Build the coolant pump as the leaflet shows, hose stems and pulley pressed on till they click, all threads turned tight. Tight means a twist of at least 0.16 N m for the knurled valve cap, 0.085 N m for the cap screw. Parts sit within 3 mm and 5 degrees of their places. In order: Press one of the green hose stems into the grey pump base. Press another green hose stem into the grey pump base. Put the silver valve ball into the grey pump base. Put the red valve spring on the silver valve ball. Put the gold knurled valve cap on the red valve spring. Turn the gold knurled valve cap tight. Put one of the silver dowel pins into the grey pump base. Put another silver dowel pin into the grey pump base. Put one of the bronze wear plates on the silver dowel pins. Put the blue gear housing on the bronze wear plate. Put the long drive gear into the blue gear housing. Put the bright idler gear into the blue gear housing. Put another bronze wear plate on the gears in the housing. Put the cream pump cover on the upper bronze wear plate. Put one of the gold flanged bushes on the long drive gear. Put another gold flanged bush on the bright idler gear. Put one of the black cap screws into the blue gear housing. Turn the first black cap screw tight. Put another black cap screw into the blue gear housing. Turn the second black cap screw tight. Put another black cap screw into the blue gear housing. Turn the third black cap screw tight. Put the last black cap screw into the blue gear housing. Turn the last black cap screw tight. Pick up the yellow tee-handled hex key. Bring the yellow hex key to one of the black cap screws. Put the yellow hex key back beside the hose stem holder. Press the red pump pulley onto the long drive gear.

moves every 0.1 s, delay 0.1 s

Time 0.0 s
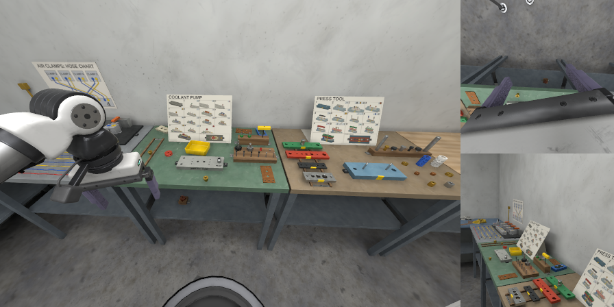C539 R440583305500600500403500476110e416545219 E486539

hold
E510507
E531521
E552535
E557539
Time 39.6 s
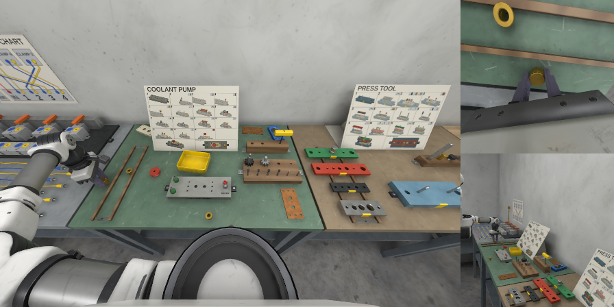C549 R368640334500600501533501406029e410571253 E500549

R510475499500487500500
R520463498500475500500
R536462498500467500500
R550469497500464500500
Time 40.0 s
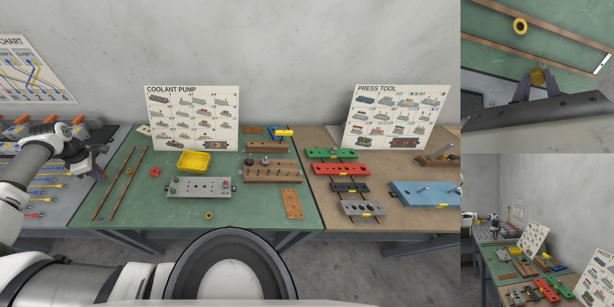C549 R377627333499600501561502421029e411562248 E500549

R558476497500463499500
R560481497500462499500
R562486497500461499500
R563489497500462499500
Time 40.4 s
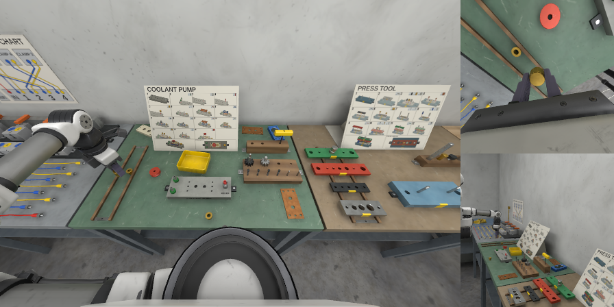C549 R399619332499600501591502459029e413554242 E500549

R563492496500462499500e504488496
R564494497500462499500e502493499
R564496497500462499500e499501504
R564497497500461499500e499501509
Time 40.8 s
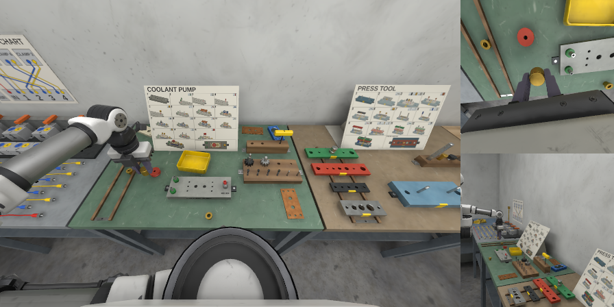C549 R427616330499600500599501515029e415547240 E500549

R563499497500461499500e500498514
R563500497500462499500e500499520
R564501497500462499500e500501525
R564503497500461500500e500504532
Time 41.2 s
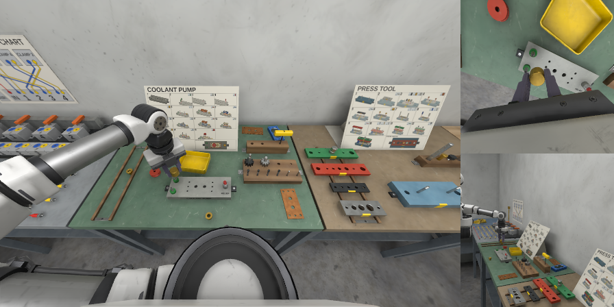C549 R457616328500600500570500571029e415547248 E500549

R563505497500461500500e504498538
R562507497500462499500e505502543
R559510497500462499500e508501545
R554513497500462499500e514494545
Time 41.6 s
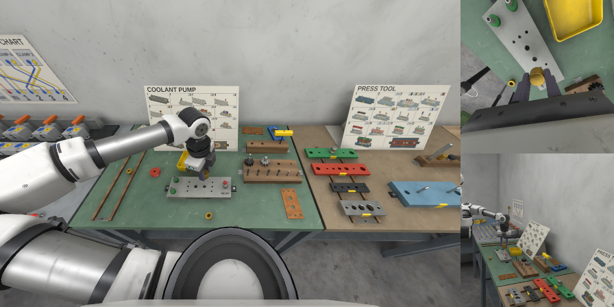C549 R484619327500600500521500598029e417547267 E500549

R540515498500466500500e514491536
R525515499500472500500
R512510499500483499500
hold
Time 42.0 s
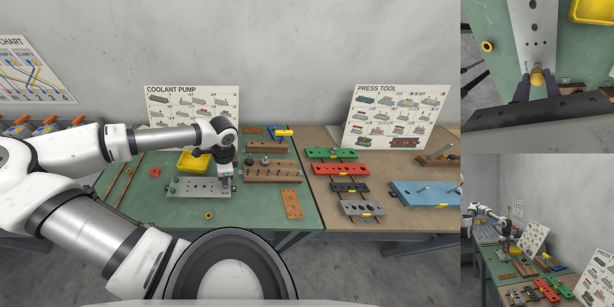C549 R496624326500600499483501598029e421544278 E500549

hold
hold
R499503501500500501500
R499506502
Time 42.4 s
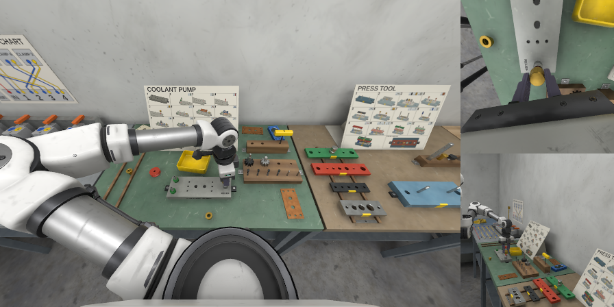C549 R496625326500600499480501598029e422544279 E500549

R499508501
R500508500501500500500
R500507500
R500506500
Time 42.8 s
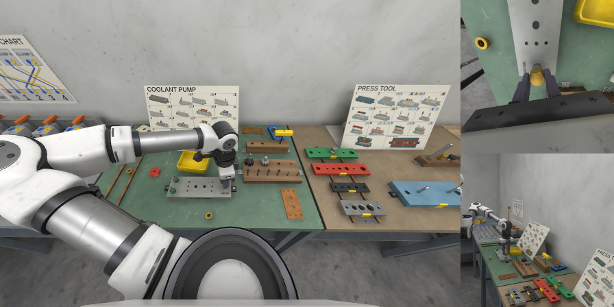C549 R496628326500600500480500598029e422545279 E500549

R500504500
hold
hold
R500503500500525500500
R500503500500550500500
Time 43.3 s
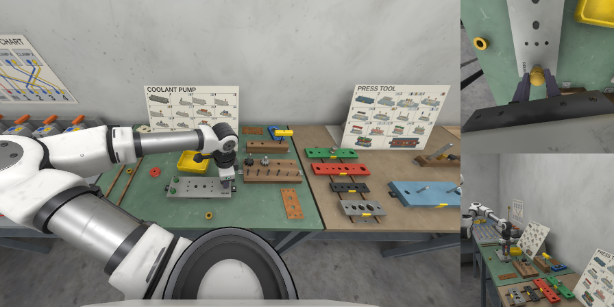C549 R496629326500600500484500599028e422546280 E500549

R500503500500559500500
R500503500500560500500
R500503501500561500500e495516501
R500503501500561500500
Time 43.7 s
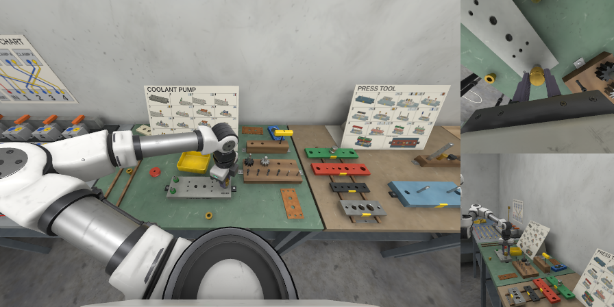C549 R496629326500600500556500583028e420550280 E500549

R500503501500560500500
R500503501500560500500
R500503501500560500500
R500503501500561500500e496515500
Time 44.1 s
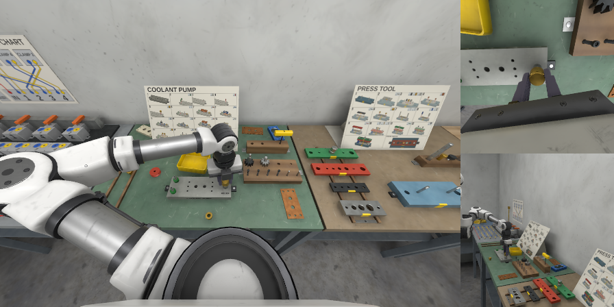C549 R496629326500600501600500497028e419556280 E500549

R500503501500561500500
R500503501500560500500
R500503501500560500500
R500503501500561500500
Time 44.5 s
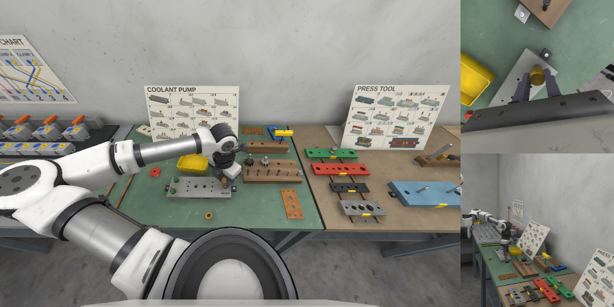C549 R496629326501600500560500420028e418561280 E500549

R500503501500561500500
R500503501500560500500
R500503501500560500500e498513501
R500503501500561500500
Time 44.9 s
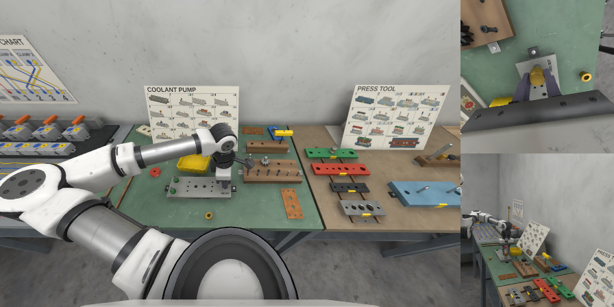C549 R496629326501600500487500401028e417563280 E500549

R500503501500561500500
R500503500500560500500
R500503500500560500500
R500503500500561500500
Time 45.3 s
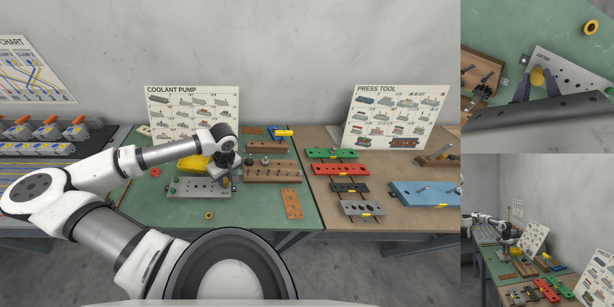C549 R496629326500600500409500458028e417567281 E500549

R500503500500561500500
R500503500500557500510
R500503500500542500509e500509501
R500503500500525500500
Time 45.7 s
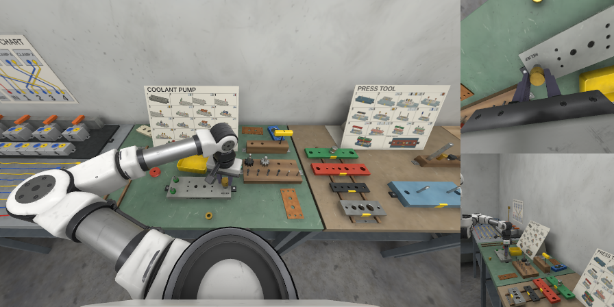C549 R496629326500600500405500532028e417569281 E500549

R500503500500512500500
hold
hold
hold
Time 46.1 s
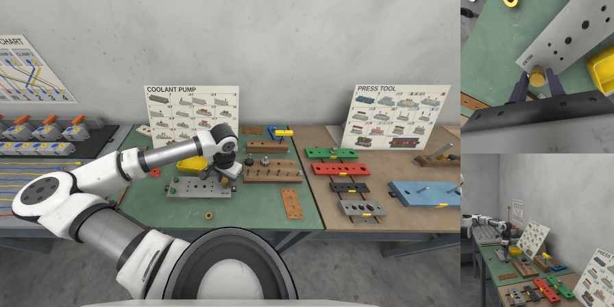C549 R496630326500600500415500553037e417571281 E500549

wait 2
R500499500500477500500
R500498500500454500500
R500498500500445500500
R500498500500445500500
